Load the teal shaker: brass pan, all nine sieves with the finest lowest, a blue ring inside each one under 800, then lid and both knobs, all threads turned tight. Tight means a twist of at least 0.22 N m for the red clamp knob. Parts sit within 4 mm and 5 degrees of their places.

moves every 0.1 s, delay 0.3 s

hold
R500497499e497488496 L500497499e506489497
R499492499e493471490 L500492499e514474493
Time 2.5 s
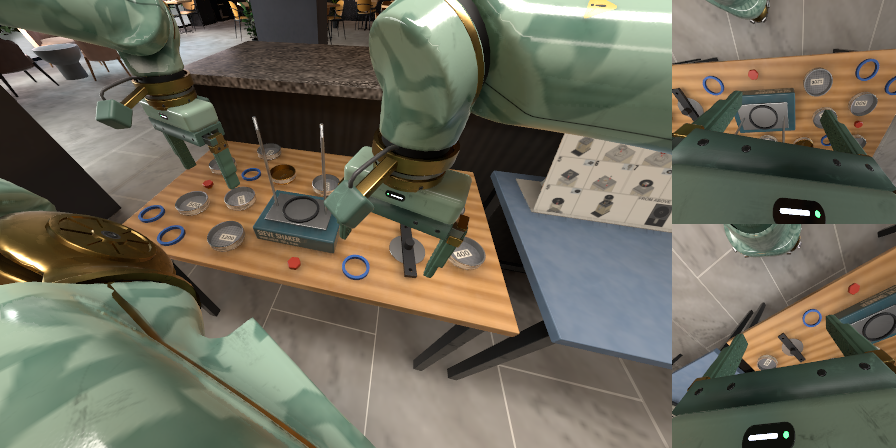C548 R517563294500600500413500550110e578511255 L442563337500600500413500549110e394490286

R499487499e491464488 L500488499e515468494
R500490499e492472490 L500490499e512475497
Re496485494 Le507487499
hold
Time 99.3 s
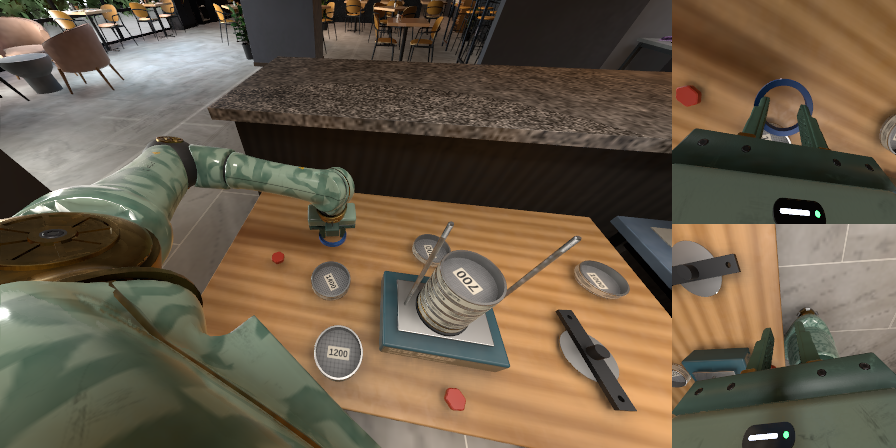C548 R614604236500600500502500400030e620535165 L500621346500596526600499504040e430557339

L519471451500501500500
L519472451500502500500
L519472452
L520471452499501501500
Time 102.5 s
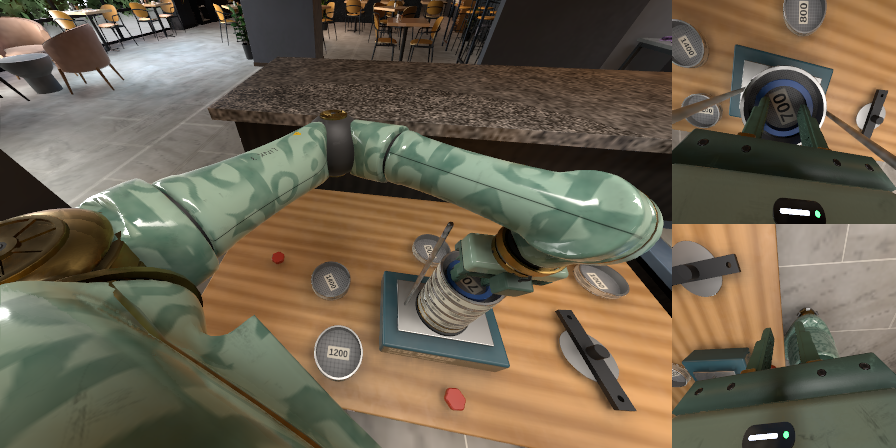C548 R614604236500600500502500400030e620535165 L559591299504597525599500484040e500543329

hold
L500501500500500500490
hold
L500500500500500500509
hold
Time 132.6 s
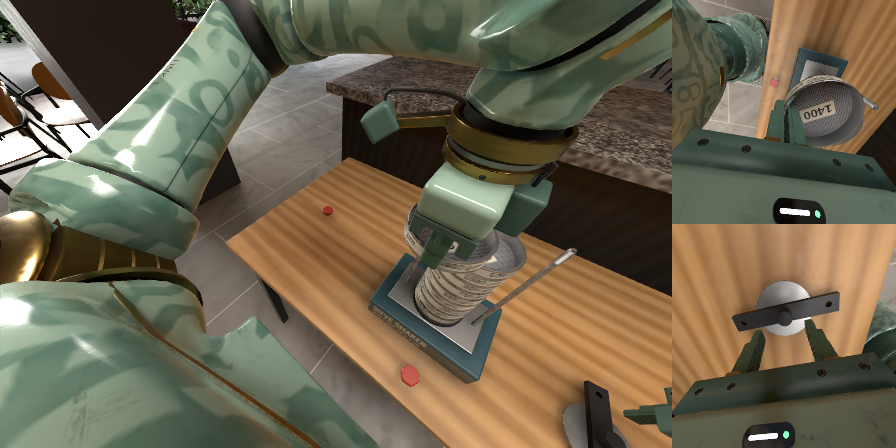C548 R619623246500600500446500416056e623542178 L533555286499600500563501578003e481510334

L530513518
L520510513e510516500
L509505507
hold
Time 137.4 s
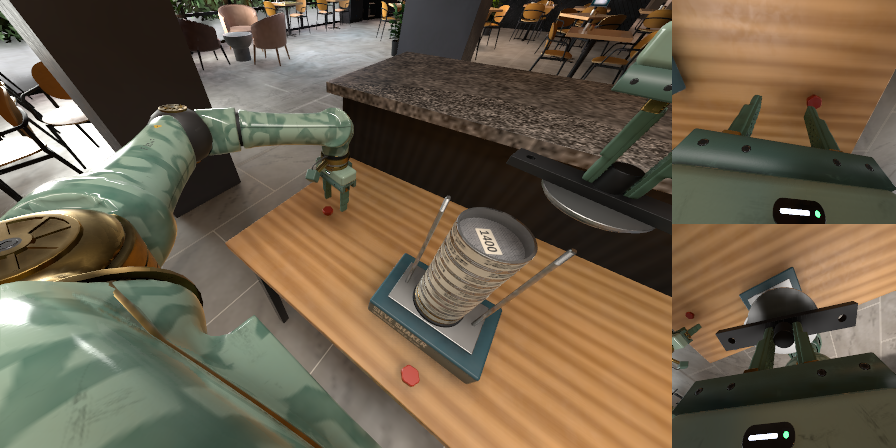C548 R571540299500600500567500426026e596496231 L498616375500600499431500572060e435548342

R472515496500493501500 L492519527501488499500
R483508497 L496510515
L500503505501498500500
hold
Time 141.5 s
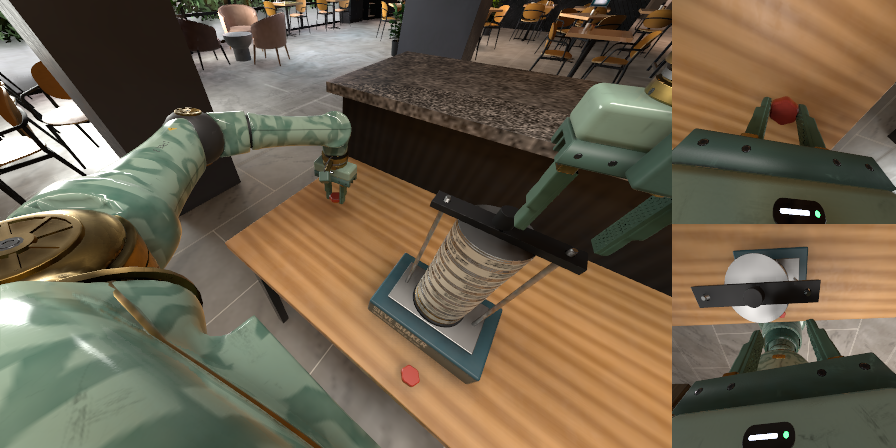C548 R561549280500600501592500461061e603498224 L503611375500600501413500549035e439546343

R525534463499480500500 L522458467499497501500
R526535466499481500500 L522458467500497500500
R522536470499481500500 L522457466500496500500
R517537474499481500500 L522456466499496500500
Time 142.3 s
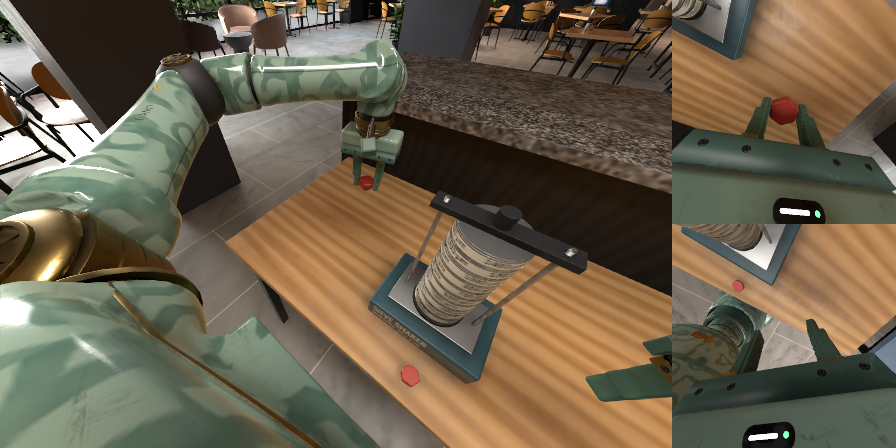C548 R576577254500600501599500516061e620515197 L521576349500600501408500540035e448527344

R475539507500480500500e497512534 L522457466500497501500
R469539512500481500500e494517544 L522460466500496500500
R465539516500482500500e490519550 L524467465500493500500
R463539517501482500500e485523551 L524476464499490500500
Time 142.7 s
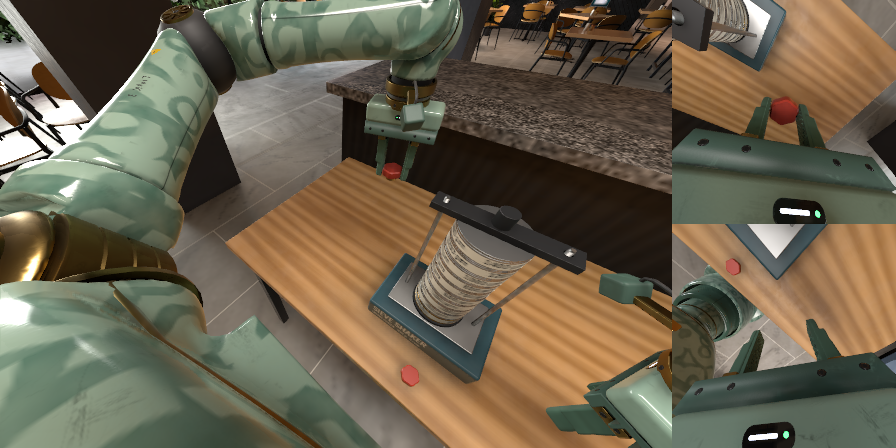C548 R569593255500600500590500543061e620521204 L531559335499600501407499536035e458514341

R462539517501481500500e481524550 L521486467499489500500
R463539517501481501500 L517493473500489499500
R462539518500482501500 L510497484500482499500
R464538517501483500500 L503499494500473500500
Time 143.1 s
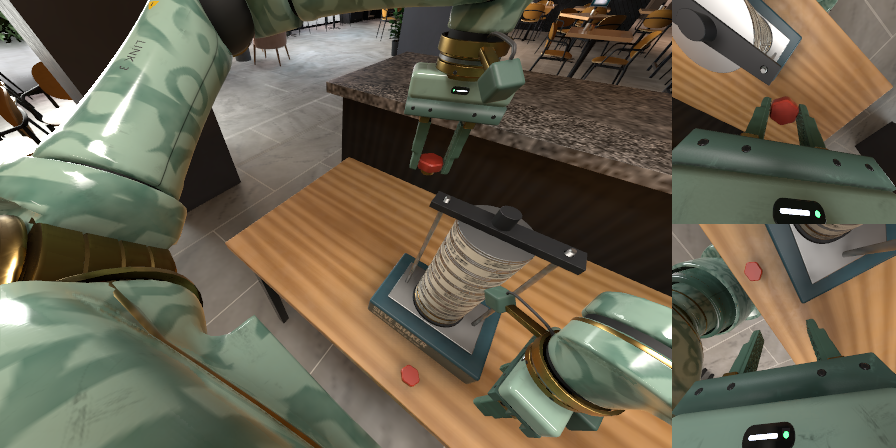C548 R556608261501600500578500563061e614530226 L539551323499600500403499524035e469504335

R468532514501485500500 L500500499499459500500
R477523511501489500500 L499500500500453500500
R487512506501494500500 L500499499500464500500
R495504502 L500499499500482500500
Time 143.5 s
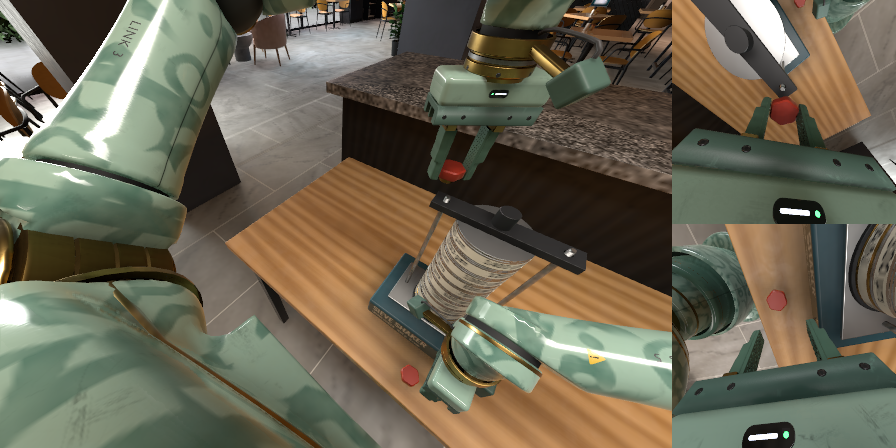C548 R542623267500600499560500580061e603540242 L542550319499600500401499486035e471498331

hold
hold
R500499500
hold
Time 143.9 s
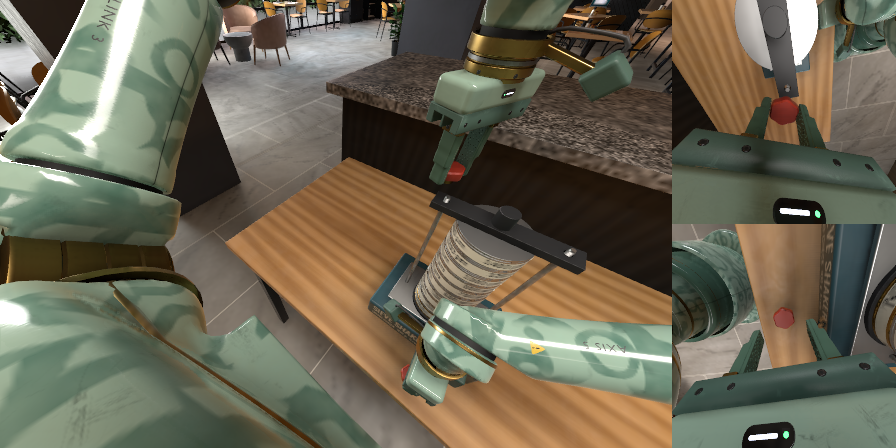C548 R538627269500600500555500583061e600543245 L542550319499600500412499453035e471494328

L500500498
L502503493
L504506488
L503507489
L502507493
L501507497
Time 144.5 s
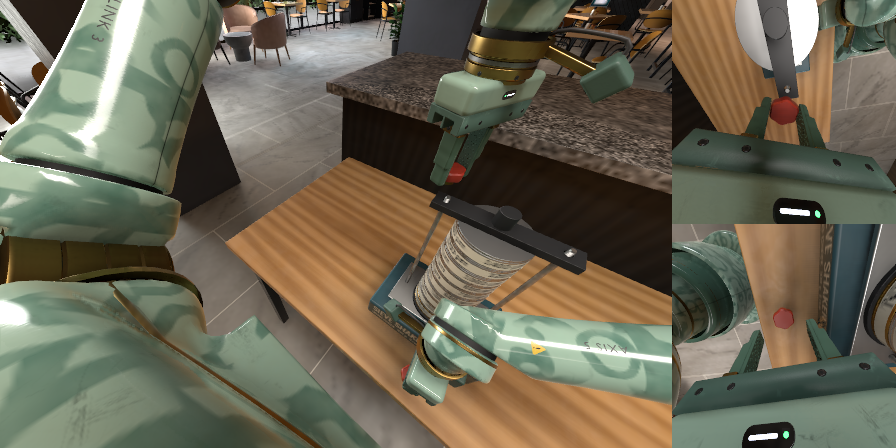C548 R538627269500600500555500583061e600543245 L543551317500600500412499453035e472494328

L500507499
L500507499
L499506499
hold
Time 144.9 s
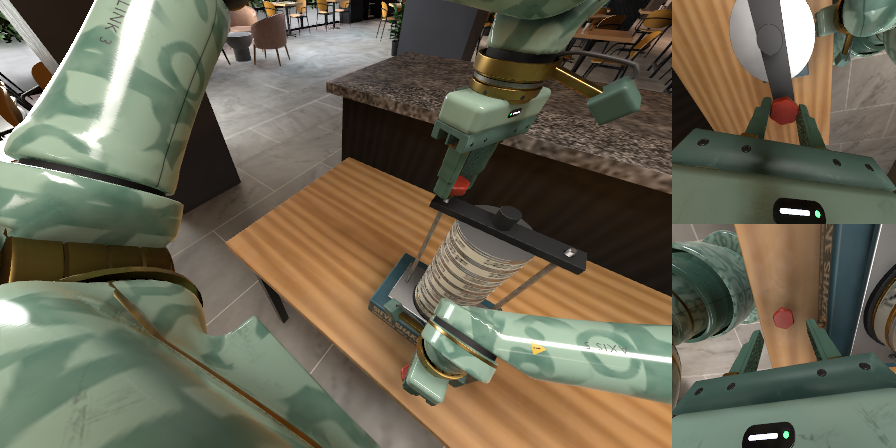C548 R538627269500600500555500583061e600543245 L544555315499600500411499453035e473495328

L500502499
hold
hold
L500502500500513500500
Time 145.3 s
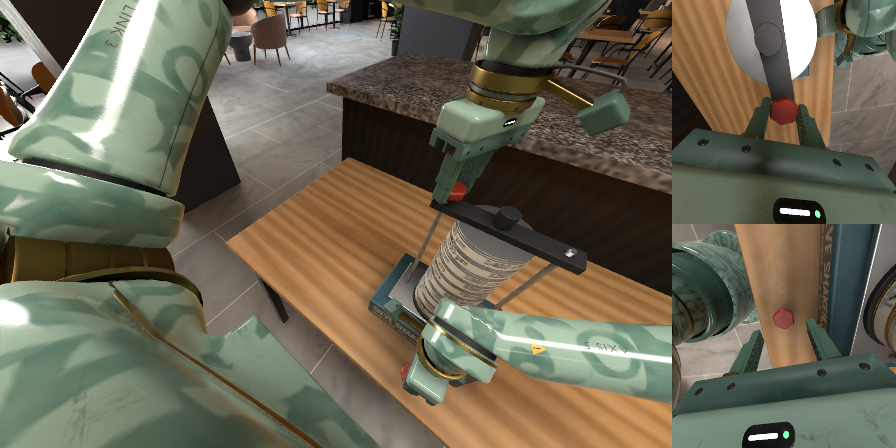C548 R538627269500600500555500583061e600543245 L544556315500600500411500453035e473495329

L499501500500528500500
L499500500500543499500
L499500500500552499500
L499500500500557499500
L500500500500560499500e504526512
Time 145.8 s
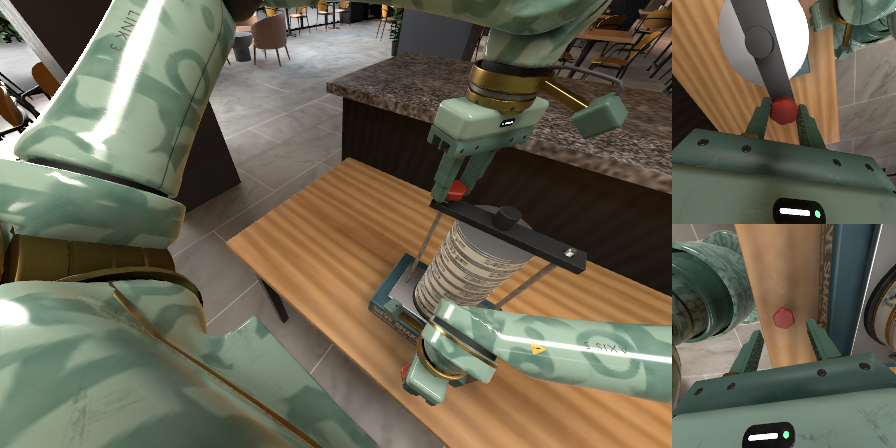C548 R538627269500600500555500583061e600543245 L543556315500600500402500478035e473499331

L500500500500558499500
L500500501500558499500
Re500500500 L499500501500558499500e505526509
L499500501500559499500
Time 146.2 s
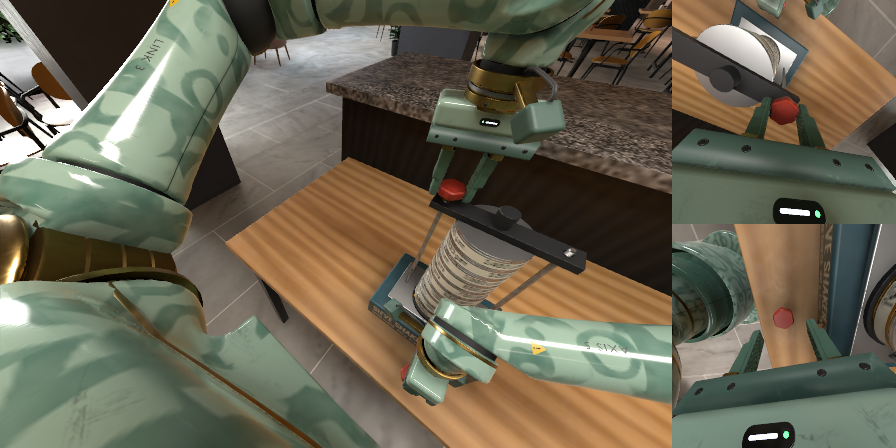C548 R538626269500600500555500583061e600543245 L543556315499600500417499556035e475508335

L500499501500558499500
L500499501500558499500e508524504
L500499502500558499500e506520503
L500499502500558499500e501510502
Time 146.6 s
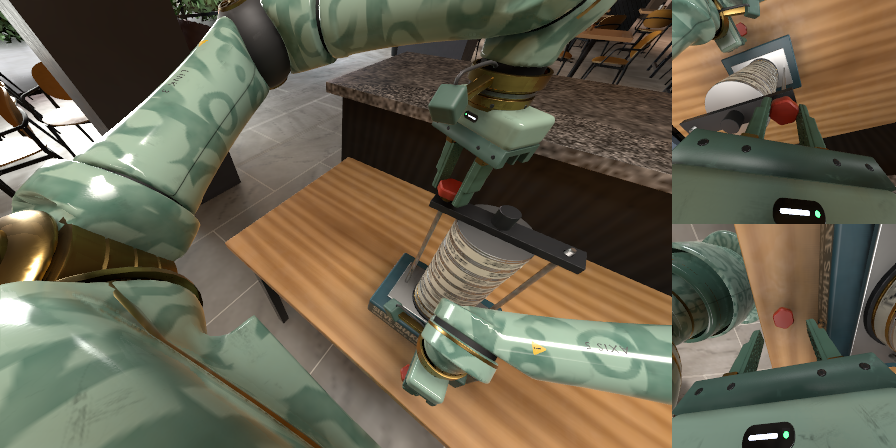C548 R538626269500600500555500583061e600543245 L543556315499600500496500600035e477518338

L500499502500558499500e500504501
L500499502500559499500e501501500
L500499502500559499500e500500500
L500499502501558499500e499499500
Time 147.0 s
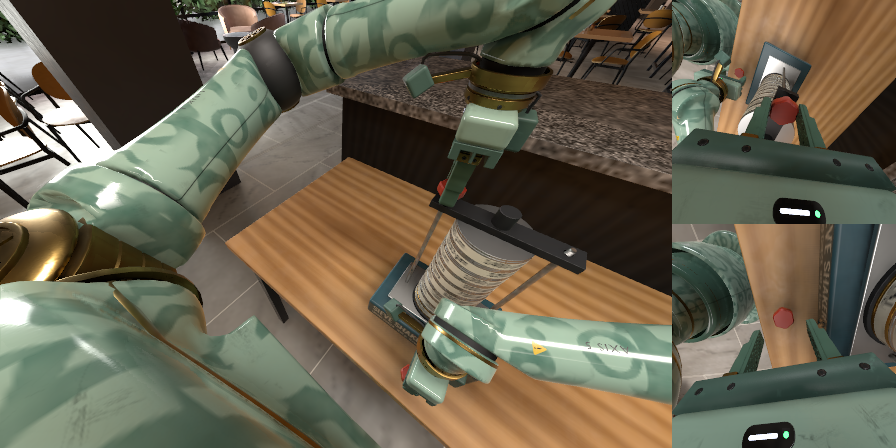C548 R538626269500600500555500583061e600543245 L543556315500600500571500571035e479523339

L500499502501558499500e499499500
L500499502501558499500e500500500
L500499501501558499500e501501500
L500499501501558499500e501501500
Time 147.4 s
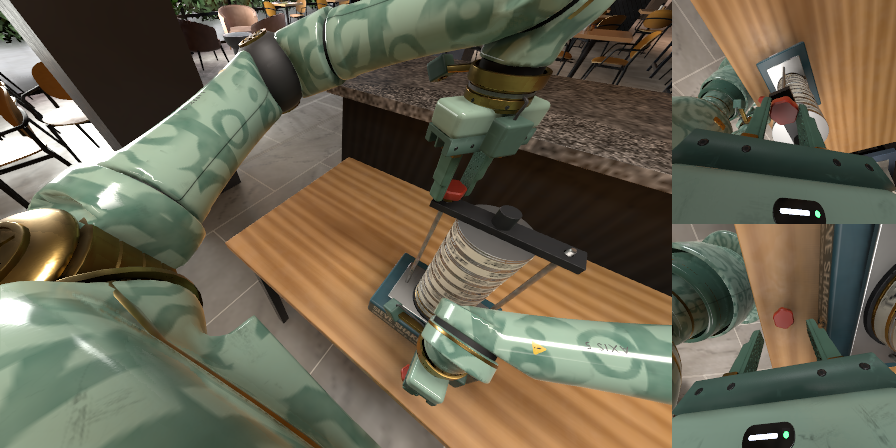C548 R538626269500600500555500583061e600543245 L544556315500600499600500505035e479523339

L500499501501558499500e501501500
L500499501501558499500e500500500
L500499501500558499500e499498500
L500498501500559499500e499498500
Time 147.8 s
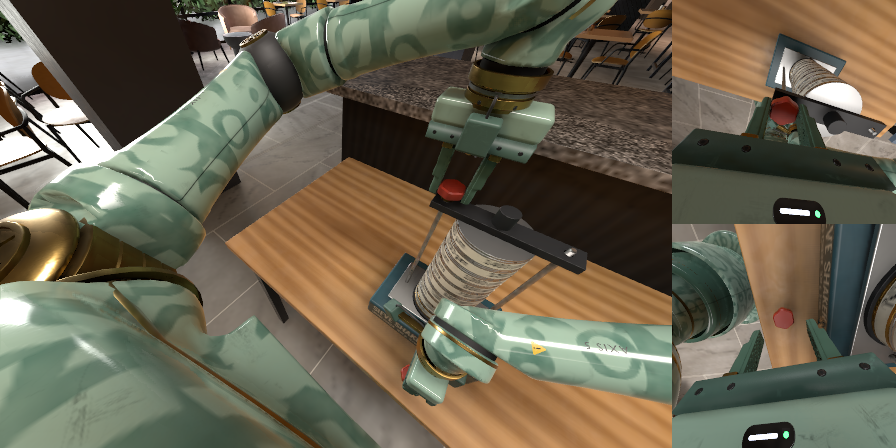C548 R538626269500600500555500583061e600543245 L543556315499600500571500430035e479523339

L500498501500558499500e499498500
L500497501500558499500e500500500
L500497501500559499500e500505501
L500496501500558499500
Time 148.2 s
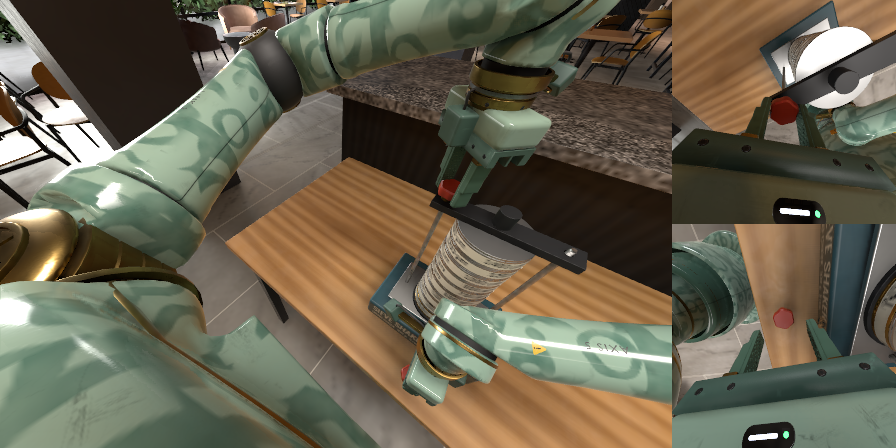C548 R538626269500600500555500583061e600543245 L544556315499600500496500400035e479522339

L500496501500559499500
L500495501500556499500
L500495501500541499500
L500495501500523499500
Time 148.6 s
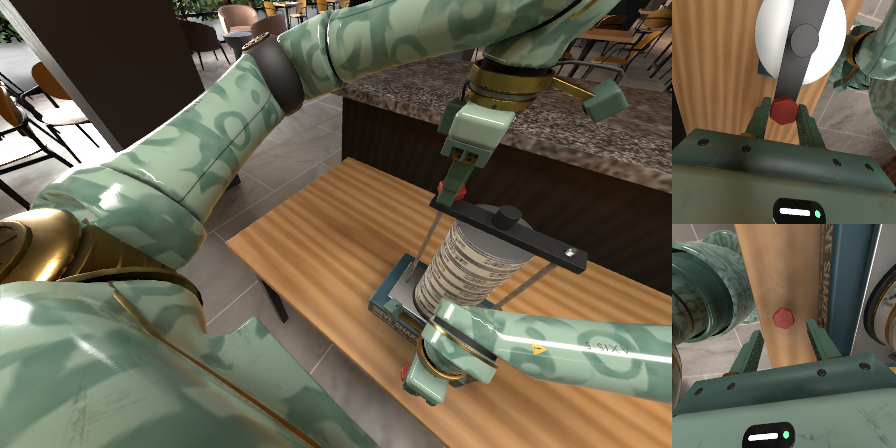C548 R538626269500600500555500583061e600542245 L543556315499600500417499444035e481527339

L500494501500510499500
hold
L500494501500501499500
hold
